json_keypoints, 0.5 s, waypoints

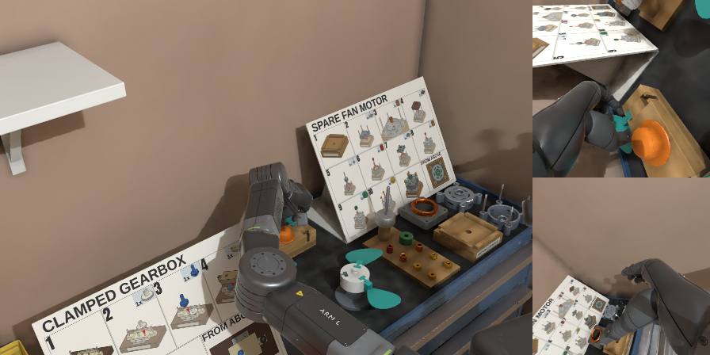R 331 -308 376, 83 35 -43, 38 -92 -1, 96, tips 15 -12 123, 21 106 124, 4 106 125, -13 107 122, -28 104 102. L 693 167 47, 36 12 -92, -30 95 0, 15, tips 15 -26 124, 15 -68 125, 6 -43 74, -10 -40 66, -21 -39 60. Base. Camera -369 597 886, 80 -28 -53, -35 -94 -3
{"right": {"points": [230.8, -349.6, 428.0, 308.6, -254.2, 376.8, 352.7, -361.5, 375.4], "thumb": [14.9, -12.0, 123.1], "index": [21.1, 105.6, 124.2], "middle": [3.9, 106.3, 125.3], "ring": [-12.6, 106.7, 121.6], "little": [-28.2, 104.4, 102.2]}, "left": {"points": [649.4, 153.5, 157.9, 687.7, 184.1, 47.0, 698.4, 150.9, 47.0], "thumb": [15.0, -25.8, 124.4], "index": [15.2, -68.1, 125.4], "middle": [6.2, -43.3, 73.9], "ring": [-9.7, -40.1, 66.0], "little": [-21.4, -39.1, 59.8]}, "base": [0.0, 0.0, 0.000]}

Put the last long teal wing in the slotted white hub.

{"right": {"points": [230.9, -349.6, 427.9, 308.7, -254.3, 376.7, 352.8, -361.5, 375.4]}, "left": {"points": [650.3, 152.6, 156.9, 690.2, 178.1, 46.0, 697.6, 155.0, 46.0], "thumb": [15.1, -33.7, 124.5], "index": [15.3, -58.9, 125.6], "middle": [6.3, -43.0, 73.8], "ring": [-9.8, -40.1, 65.9], "little": [-21.1, -38.9, 59.7]}, "base": [0.1, -0.1, -0.001]}
